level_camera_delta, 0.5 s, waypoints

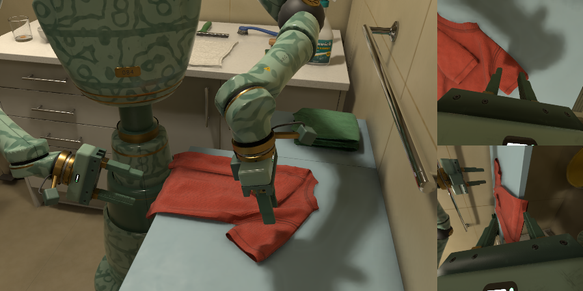R -174 500 587, 94 33 -4, -33 92 -21, 55. L 93 465 489, 25 96 -9, -21 -4 -98, 34. Base. Camera 539, 0 56 83, 100 0 0

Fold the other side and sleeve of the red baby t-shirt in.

R493541486522525466500 L488531465503501500500 B500500500
